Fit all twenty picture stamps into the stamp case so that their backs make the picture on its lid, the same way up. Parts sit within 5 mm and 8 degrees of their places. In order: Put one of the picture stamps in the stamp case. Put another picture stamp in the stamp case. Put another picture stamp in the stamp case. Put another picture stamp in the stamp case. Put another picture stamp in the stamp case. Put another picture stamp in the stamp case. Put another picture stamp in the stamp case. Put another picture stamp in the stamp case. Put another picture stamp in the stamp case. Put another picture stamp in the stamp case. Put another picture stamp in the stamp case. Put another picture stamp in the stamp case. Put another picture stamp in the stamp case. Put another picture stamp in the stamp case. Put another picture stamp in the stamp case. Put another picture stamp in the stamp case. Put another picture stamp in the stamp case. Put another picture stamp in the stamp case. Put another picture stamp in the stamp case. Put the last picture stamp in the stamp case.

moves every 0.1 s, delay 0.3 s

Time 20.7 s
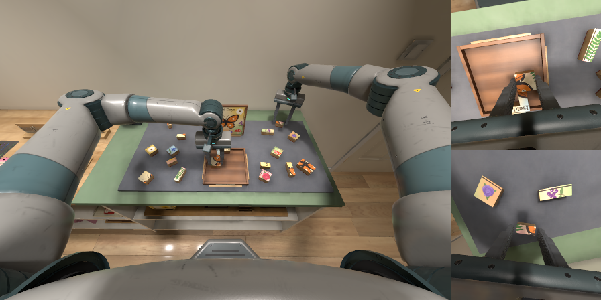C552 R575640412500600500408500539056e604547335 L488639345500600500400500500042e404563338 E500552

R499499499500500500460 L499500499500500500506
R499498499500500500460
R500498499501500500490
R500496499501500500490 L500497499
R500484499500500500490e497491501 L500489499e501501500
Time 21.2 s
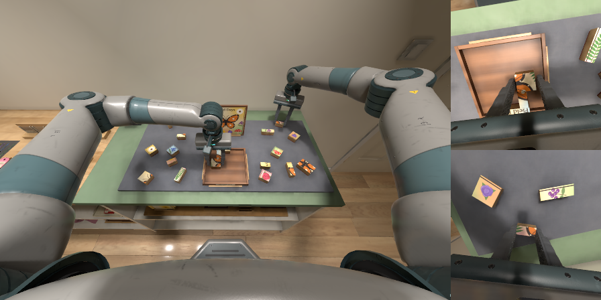C552 R575641412500600500408500539042e603548336 L488640345500600500400500500048e404564338 E500552

R498472497500502500500 L499481499e500486502
R490471490500509500500 L494481499500503500500e496484501
R480479481500518500500 L488486499500506500500e489487498
R468488470500528500500 L481491500500511500500e482495494
R458491463499536500500 L476493501500514500486e478494492
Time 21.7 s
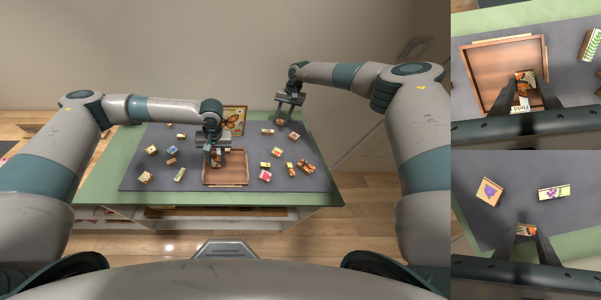C552 R574634412500600500409499542042e605542335 L488635345500600500400500501048e403560338 E500552

R452492457499542500500 L472494501500516500500
R450492454499545500500 L471494500500516500500
R449493453500546501500 L470495500500517500500
R449494454500546501500 L470496501500517500500
R448495453499546501500e482481505 L470497501500517500500
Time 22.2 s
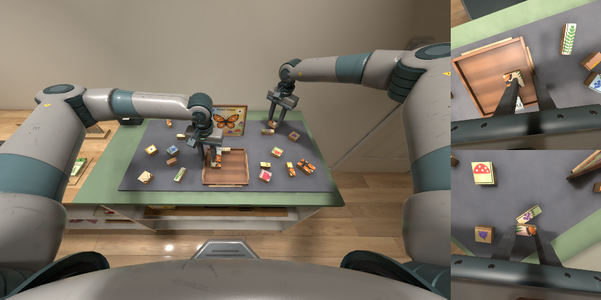C552 R558630397501600500443500582042e607533333 L478632346500600500402500521034e394557335 E500552

R447495453499547501500 L470497501500518500500
R447497452499548500500 L469498501500518500500
R447498451500548500500 L469499501500518500500
R447498452500548500500e464483509 L469500501500518501500
R447499451500549501500e460484509 L469500501500518501500
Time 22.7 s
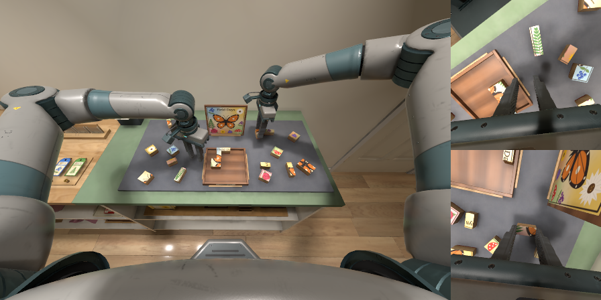C552 R535629377500600500509500600042e600524335 L465631347501600500411501546034e382555329 E500552

R447500452500549501500e456485509 L470501500500518500500
R448501451499549501500e453486508 L470502500500518500500
R448502452499548501500 L470503500500518500500
R448503452500548501500 L469504501501518501500
R448505452500548500500 L470505501501517500500
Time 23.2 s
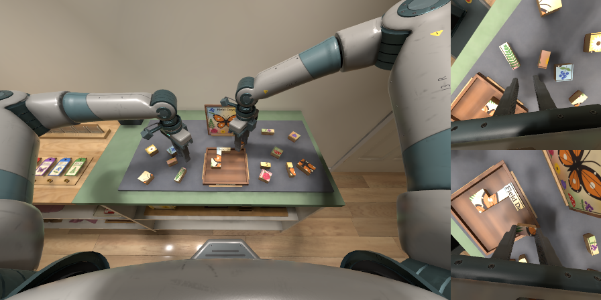C552 R512629356500600500573499568042e582516339 L452632348501600500427501568034e371554321 E500552

R455505458500542500500 L475505501500515500500
R464505466500534500500 L480505500500512500500
R478503479500522501500 L489503500500508501500
L495501500
R499500496
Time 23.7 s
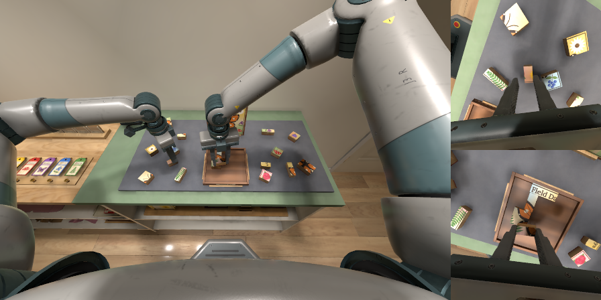C552 R491631338501600500600499509042e559512340 L440634348501600500446501584034e363554314 E500552

hold
L501499499
R500499499
hold
hold
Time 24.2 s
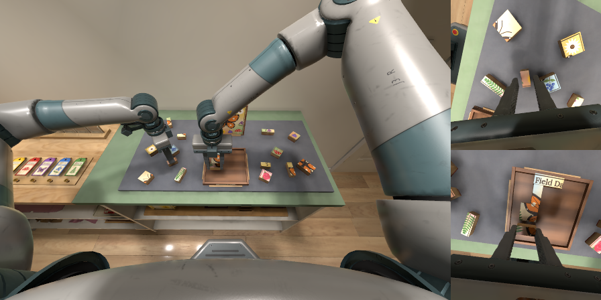C552 R488631335500600500600500499042e556512340 L438635349500600500449500586034e362554313 E500552

R502499499 L502499499
hold
L502499499
hold
hold
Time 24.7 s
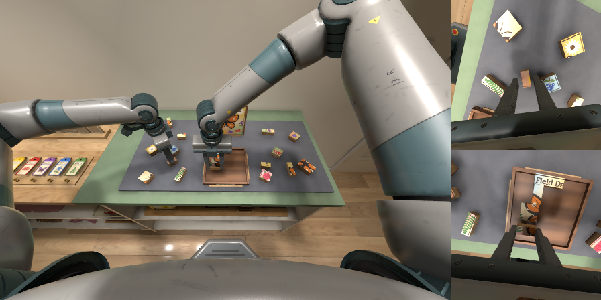C552 R488631335500600500600500500042e556512340 L438635348500600500449500586034e362554313 E500552

R501507499500501500500 L501502499e502499502
R501513499 L501506499
R502515500 L501509499
R501511502e497508503 L501509499
R501510501e496507502 L501509499
R500511500 L501509499
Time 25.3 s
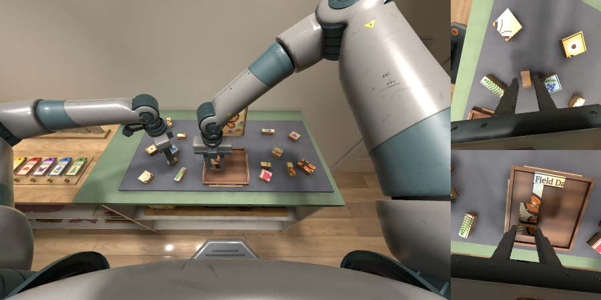C552 R489635335500600500600500499042e555515341 L438636349500600500449500586034e363554313 E500552

R501510500 L501508499
R501507500 L501505499
hold
R501501499500500500510 L501500499500500500466
R501500499500500500506
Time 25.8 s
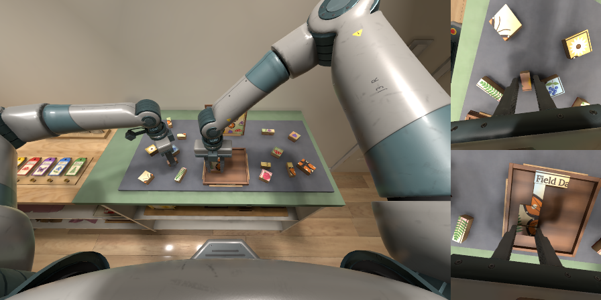C552 R489639336500600500600500499042e554517341 L439640348500600500448500586034e363556313 E500552

hold
hold
R501497499 L501497499
R501489498 L501485499
R502481498500501500500 L502472498500502500500
R509480498500503500500 L509471495500510500500
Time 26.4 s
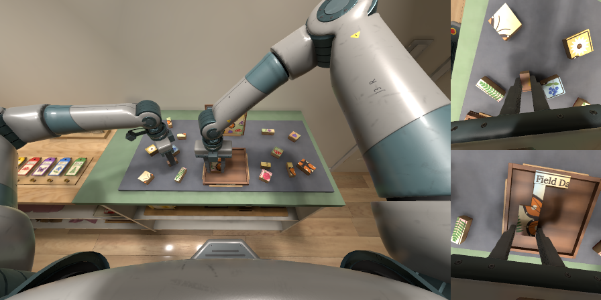C552 R489640336500600500600500499048e554518342 L439641348500600500448500586020e363557313 E500552

R519484498500505500500 L519478492500521500500
R534489498500508500500 L533486487500536500500e521493520
R545491498500511501508 L544488484500548500500e528493526
R552492497500513500500 L550489481500555500500e535492530
R554494496500513500500e557503494 L552491479500557500500e538494530
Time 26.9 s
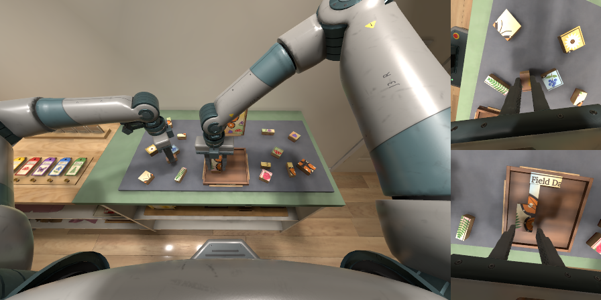C552 R492634336500600500600500495048e560512340 L442632347500600500462500593020e366552316 E500552

R554496496500513500500e563513493 L551493479500558500500e541496530
R553498496500514500500e569522492 L551496479500558499500e543498529
R554500497500514500500e567522488 L551498480500558499500
R554503496500514500500e568527484 L551500480500558499500
R553505496500513500500e564528481 L551503479500558500500
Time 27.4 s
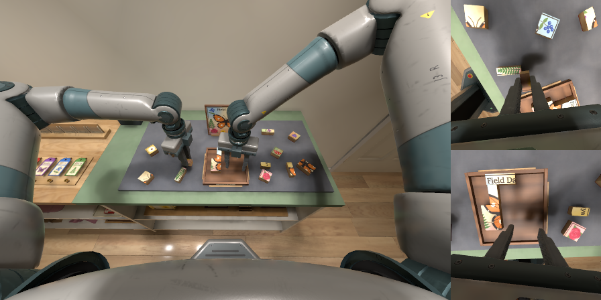C552 R514631335499600500597501476056e585513337 L463628339500600500543500590020e382549329 E500552

R551507496500513499500e561531479 L550505479500556500500
R544507497500511499500e549525480 L542506483500548500500
R534508498500509499500 L532507487500537499500
R519504498 L518505492500522499500
R507502498
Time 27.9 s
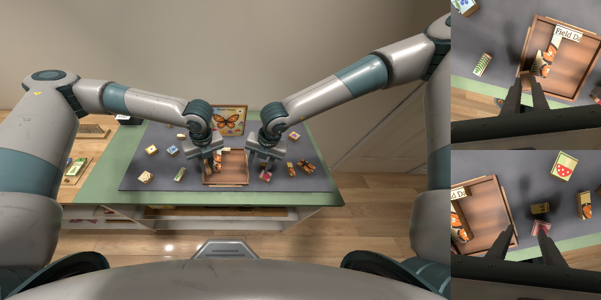C552 R537633334499600500590501457056e612524328 L485630330499600500597501526020e404550340 E500552

hold
L499499499
L500499499500500500500
L500500499
R500502499 L499506499
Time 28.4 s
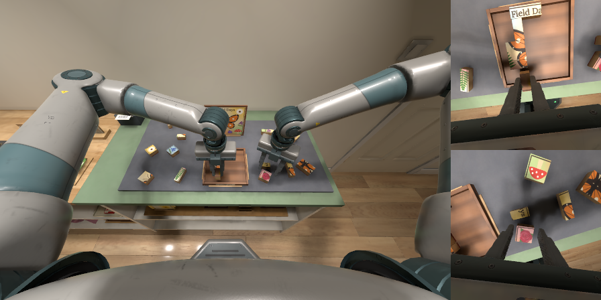C552 R543635333500600500587500451056e617526326 L491632328500600500600500500020e409551341 E500552

R499506499 L498512499500501500500
R499509499 L497513501
R499509500 L498511503
R499509500 L499510503501500500500
R499509499e501514502 L500511501
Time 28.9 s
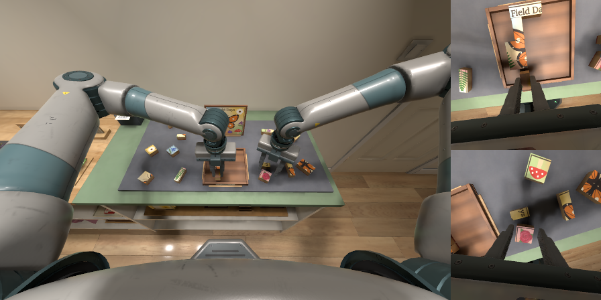C552 R543637333500600500587500451056e617528326 L491634328500600499600500499020e408553341 E500552

R499508498e503517501 L500510499
R499506499e504517500 L500507498
Re502512500 L500503498
R500500499500500500460 L499501498500500500510
R499499499500500500460 L499499499500500500506
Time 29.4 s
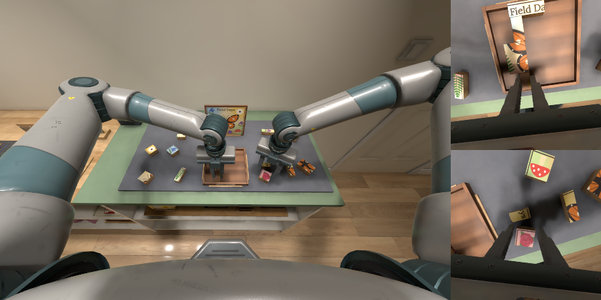C552 R543641333500600500587500452056e618533327 L491639329500600500600500499020e409556341 E500552

R499499499500500500460
R499499499500500500490
R499497499500500500490 L500498499
R500485499500500500490 L500490499
R498472499500498500500 L498481499500499500500
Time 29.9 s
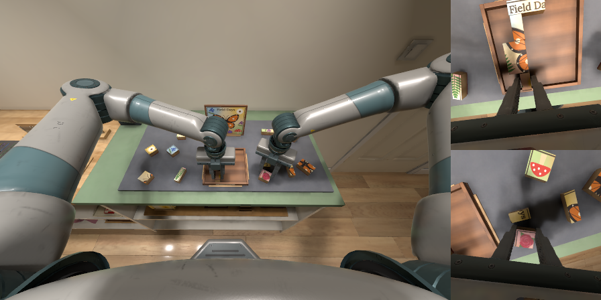C552 R543641333500600500587500451042e618534327 L491640329500600500600500499026e409556341 E500552

R489471498500490500500 L487480499500495500500
R477478497500480500500e479484510 L473484498500489500500
R460486496500465500500e461487521 L453489498500482500500
R447488496500454500500e449488526 L438491499500476500530
R439490494500446500500e440491528 L429492499500472500500
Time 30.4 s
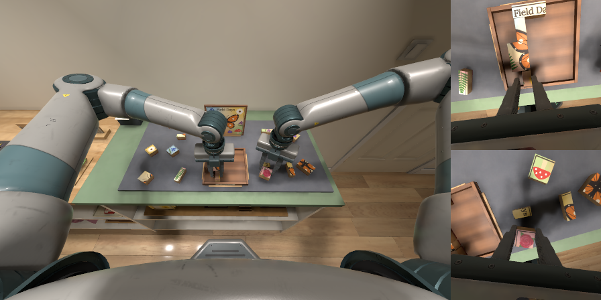C552 R540633333500600500592500461042e616529327 L487634329500600500600500504026e404552340 E500552

R437491493500444500500e437494526 L426494498500470500500
R437493493500443500500e437497523 L426496498500470500500
R438496494500443501500e437501519 L427498498500470501500
R438499494500444501500 L427501498499470501500
R438501494500444501500 L428502499499470501500
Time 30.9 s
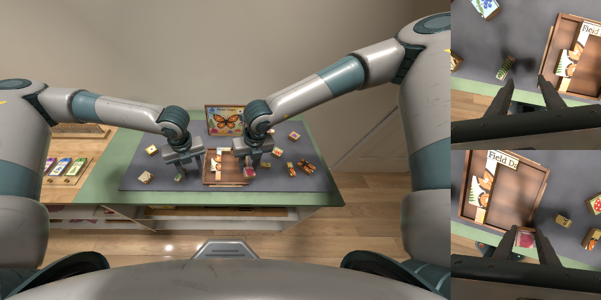C552 R516629331501600500593499536042e592524338 L459631329501600500590499543056e375550324 E500552

R439503494500443501500 L427505499500470501500
R441504494500445501500e442512507 L430506499500471501500
R450506495500453501500e450511504 L440507498500475501500
R462506496501464501500 L455506499500481501500
R478505497501478501500 L475504499500489501500
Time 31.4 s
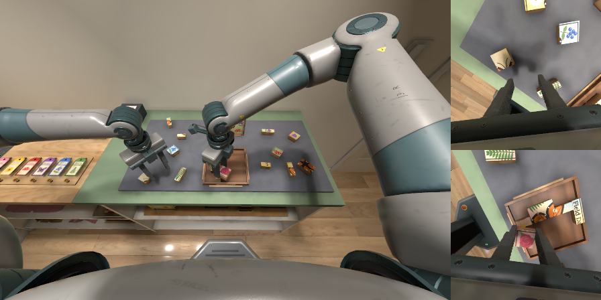C552 R489630329501600499534500594042e565527344 L427633329500600500562500579056e350550297 E500552

L490501500
R499500499
hold
hold
R500506499500500500500 L501501498501500500500
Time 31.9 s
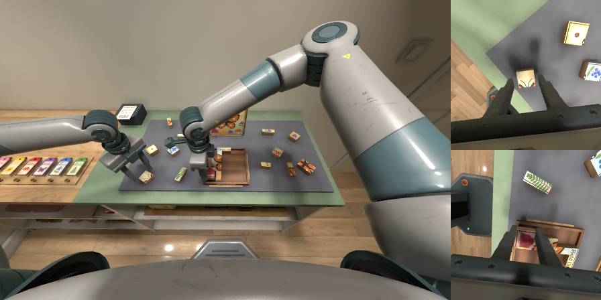C552 R479632328500600500501500600042e555530344 L415635329500600499547501588056e344551287 E500552

R501513499 L501504498
R503515500 L501506499
R505511503 L501507499
R505510502 L501506499
R503511501 L501506499
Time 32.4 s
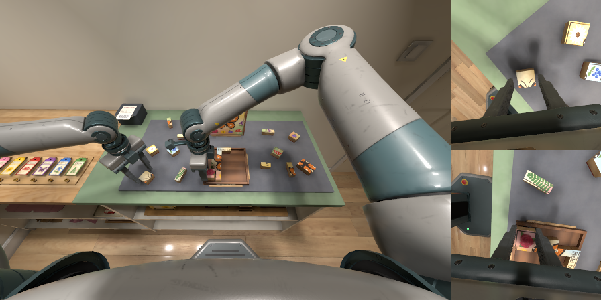C552 R479635328500600500501500600042e554532345 L415636328500600500547500588056e343551286 E500552

R501510499 L501505499
R500506498 L501504499
R500502498 L501502499
R500500498500500500510 L501501499501499500460
R501500499500500500506 L501500499501499500460
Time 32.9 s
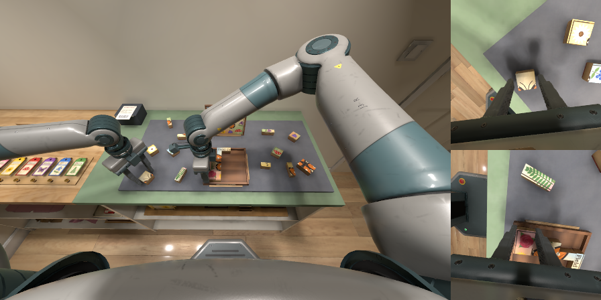C552 R479640329500600500501500600042e554536345 L415639328500600500547500588056e344553287 E500552

R501500499 L501499499500500500460
L501499499500500500490
R501497499 L501497499500500500490
R501489499 L501485499500500500490
R503480499 L502472499e499486500
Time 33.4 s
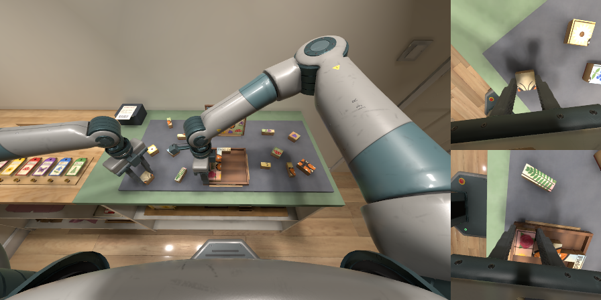C552 R479640329500600500501500600048e554536345 L415639328500600500547500589042e344553287 E500552

R512478499500502500500 L510471502500503500500
R525480501500505500500e525484498 L520479505500507500500
R545483502500509500500e544484497 L535488510500513500500
R561484504500513500508e560483494 L547491514500517500500
R571486504499515500500e569484489 L554492516500519500500
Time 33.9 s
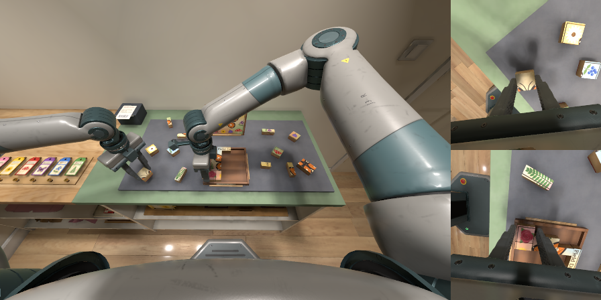C552 R483633329500600500503500600048e559531345 L418631329500600501549499587042e345548289 E500552

R574487504499516500500 L556492516500520500500
R574489503500516500500 L555493516500520500500
R573491503500516499500 L555493516501520500500
R574494503500516499500e572496471 L555495516501520499500
R574496504500516499500e571498466 L555496516501520499500
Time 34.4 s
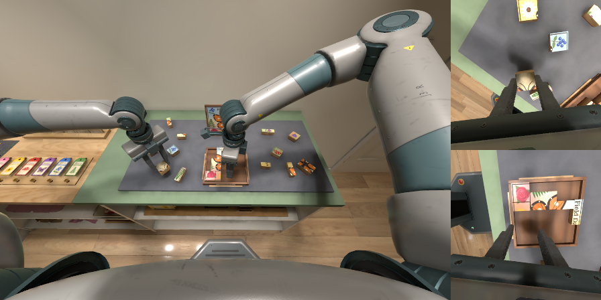C552 R511627331499600500525500597056e588524339 L439628336500600500571500570042e359547310 E500552

R575498504500516500500e573500459 L555497517500520499500
R574501503500516500500e568506456 L556498517500520500500
R574502504500516500500e567507451 L556499517500520500500
R574505504500516499500e560510450 L555500516501520500500
R573507504500516499500e559522446 L554501516501520499500
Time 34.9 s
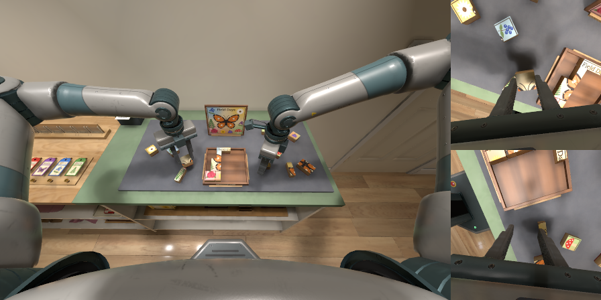C552 R543626333499600500547500588056e620524323 L462627343500600500589500545042e380547328 E500552

R573509504500516499500e554528444 L554502516501520499500
R573511503500516499500e547527444 L554503516500520499500
R570513504500515499500e539526447 L553504516500519500500
R559514503500513499500e529524457 L544505513501516500500
R544513502500510499500e519520469 L534505510501512499500
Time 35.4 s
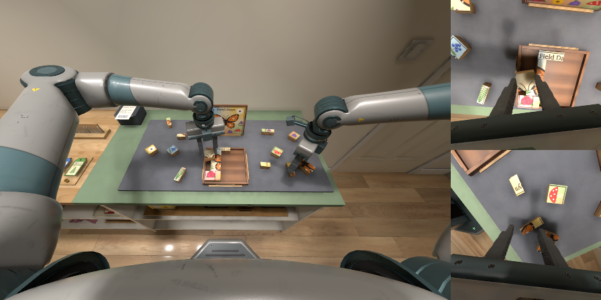C552 R575630335499600500567501574056e646532298 L486627351500600500599500516042e403547340 E500552

R525508501 L518503506501507499500
L507502502
hold
hold
hold
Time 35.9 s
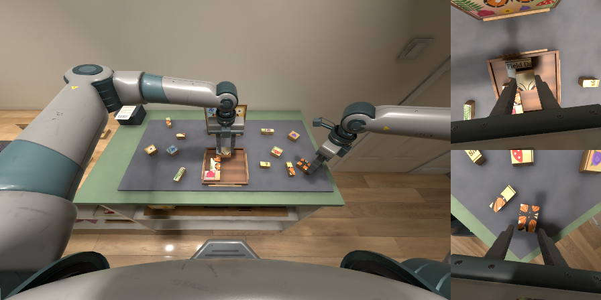C552 R592634336499600499577501564056e654539285 L500629355500600500600500499042e416549343 E500552

R500499499
hold
L498499500
L497499500
hold
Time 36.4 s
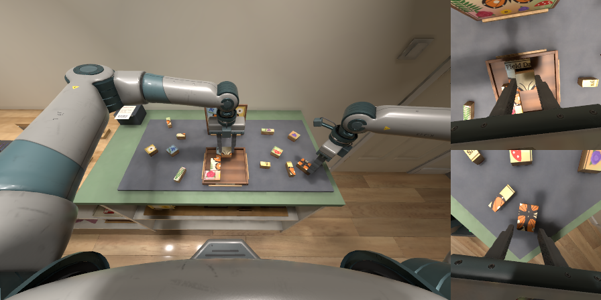C552 R593634336500600500577500564056e654539285 L500629355500600500600500499042e416549343 E500552

hold
hold
R499502499 L499506499
R498506499 L499512499501501500500
R498509499 L498514500
R498509499500501500500 L497510501
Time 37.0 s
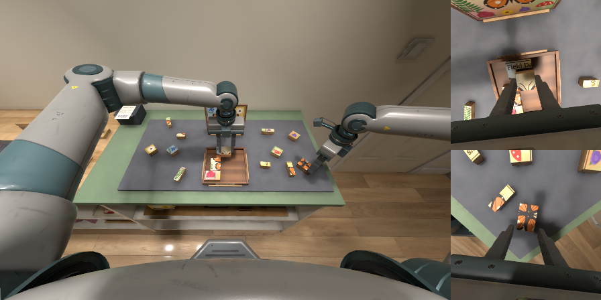C552 R593634336500600500577500564056e654539285 L499629356500600500600500499042e416549343 E500552

R499509499 L497508501500500500500
R498508499 L498507500
R499507498 L499507500
R499505499 L499505499
R499503499
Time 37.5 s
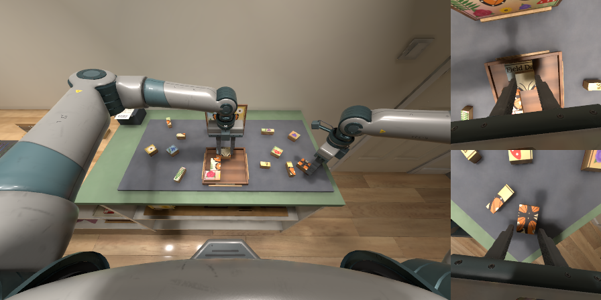C552 R592638336500600499577501564056e654540286 L499634356500600501600500499042e416552343 E500552

R499501499501500500460 L499500499500500500510
R499499499501500500460 L499499499500500500506
R499499499501500500460
R499499499500500500490
R499496499500500500490 L499497499
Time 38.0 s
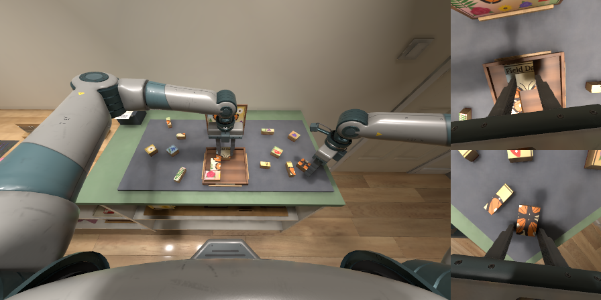C552 R592640336500600500577500564043e654541286 L499636356500600500600500499052e416553343 E500552

R499484499500500500490 L499489499
R497472499 L498481500
R486471500500496500500 L490480504
R471478502500492499500e487487524 L480485509
R450485504500485499500e473485545 L464490517500499500500
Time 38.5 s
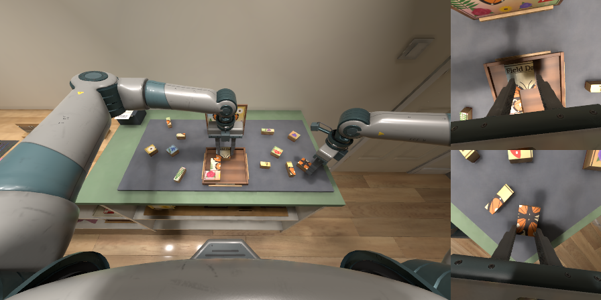C552 R592636336500600500577500564042e654540285 L499633356500600500600500499048e416551343 E500552

R432488506500480499500e462484559 L452492524500498500508
R422490507500477500500e452486565 L445494528
R419491506500476501500e444489565 L444496529500498500500
R419493506500476501500 L444498528500498500500
R419495506500476501500 L444500528
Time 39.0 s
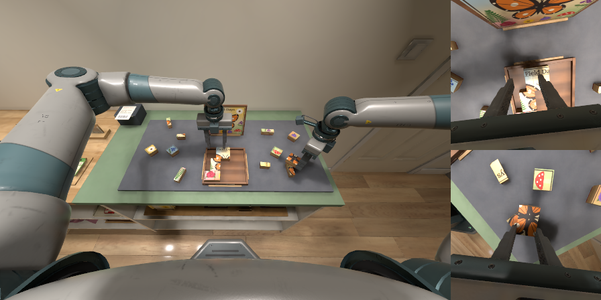C552 R571630338501600500561499579042e643535303 L484629364500600500600500500056e403549340 E500552

R419498506500476501500e430498555 L444503528500498500500e468500486
R419500506500476501500e429500549 L443505528
R419503506500476501500e425502544 L444507529501498500500
R422504506500477501500e426506537 L446509527
R434506505500481501500e436508528 L455510523501498501500
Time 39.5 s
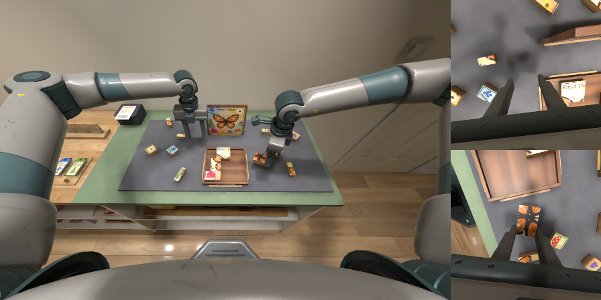C552 R537629342501600500529500596042e615532328 L460630377500600500600500503056e388548333 E500552

R449506504501485501500 L466509517
R471504502501491501500 L481505509
L492502503
hold
hold
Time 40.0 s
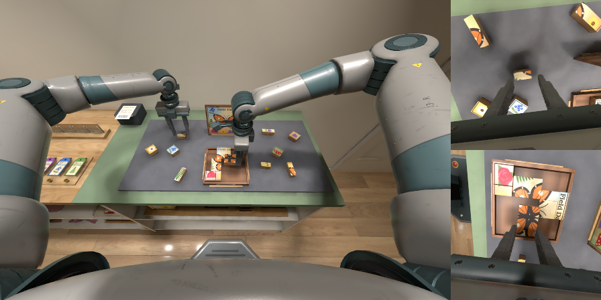C552 R510631344500600500502500600042e590534340 L442634386500600500600500505056e382550328 E500552

R501499499 L501499499500500500500
hold
hold
hold
hold
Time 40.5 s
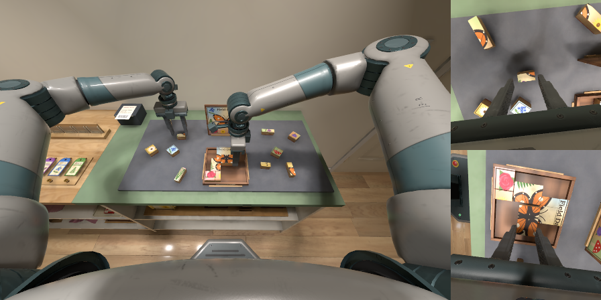C552 R509631344500600500501500600042e589534340 L441635387500600500600500505056e381550328 E500552

L502498499
R502499499 L503498499
hold
hold
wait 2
R500506499 L500503499
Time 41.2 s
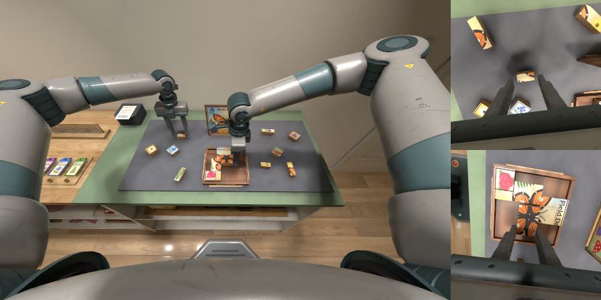C552 R510631344500600500501500600042e589534340 L442634387500600500600500505056e381550329 E500552

R499513499 L500506499
R498515500 L500509499
R497511501 L500509499
R498510501 L500509499
R499511500 L500509499
R500510499 L501508499
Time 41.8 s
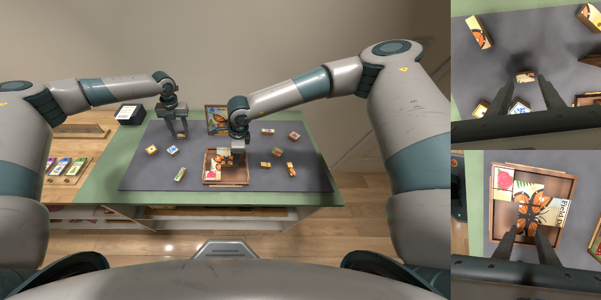C552 R509635344500600500501500600042e588537341 L442637387500600500600500505056e382552329 E500552

R500506499 L501506499
hold
R501500499500500500510 L501500499500500500460
R501500499500500500506 L501499499500500500460
L501499499500500500460
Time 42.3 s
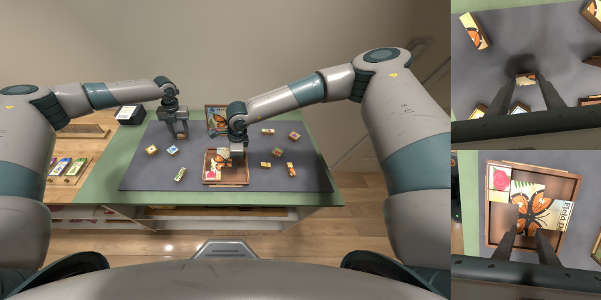C552 R508640345500600500501500600042e587540341 L442641387500600500600500505056e382554329 E500552

hold
hold
L500499499500500500490
R500497499 L500496499500500500490
R500489499 L500484499500500500490
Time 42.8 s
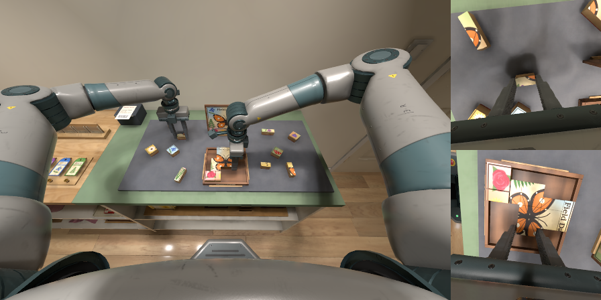C552 R509640345500600500501500600048e587540342 L442641387500600500600500505043e382554329 E500552

R502481499500499500500 L503472498500499500500
R510480498500493500500 L512470492500493500500
R522484498500485500500 L525478484500485500500e510488507
R538489499500473500500 L544485474500475500500
R551491499500464500486e547490481 L559488466500466500500
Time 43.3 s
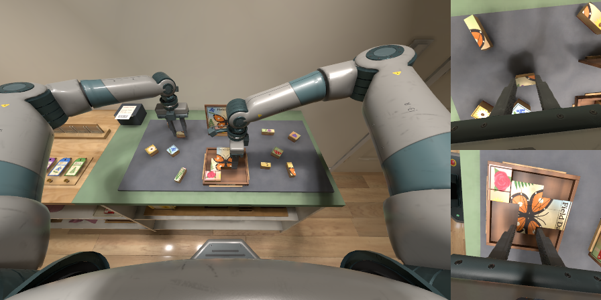C552 R509635345500600500499500600048e589537341 L443634386500600500600500507042e382551329 E500552

R558492499500458500500e551492477 L568490461499461500500
R560493499500456500500e554492473 L571491459499459500500
R560496498500455499500e553496471 L571494458499458500500
R560498499500455499500e550498469 L570496458500458500500
R560501499500455499500e548500467 L570498459500458500500
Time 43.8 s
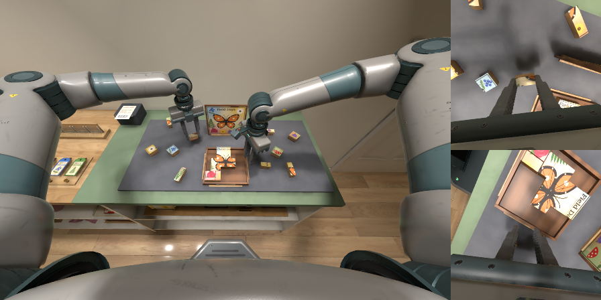C552 R529631345500600500450500586034e608533333 L466629373500600500585500553042e391548334 E500552

R560503498500456499500 L570500459500458500500
R559505498500456499500 L570503459500458499500
R557506498500457499500 L568505460500459499500
R548507499500463499500 L557506465500465499500e554508509
R537507499500471499500e522504477 L543507473499473499500e543508505
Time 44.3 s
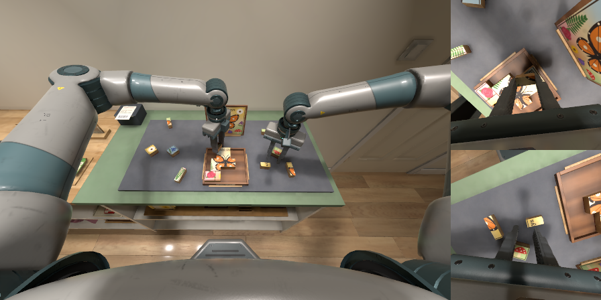C552 R555632344500600500407500536034e630533317 L497629355499600500538500593042e414549343 E500552

R521504499500483499500 L524505484500484499500
L510501493500492499500
hold
hold
hold
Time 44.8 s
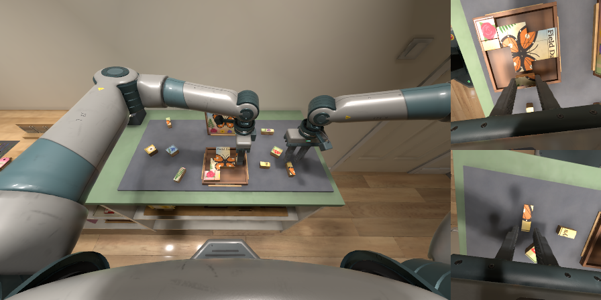C552 R570635344500600500400500498034e639535307 L514631345500600500501500600042e430552345 E500552

R500499499500500500500
hold
L498499499
L497499499
hold
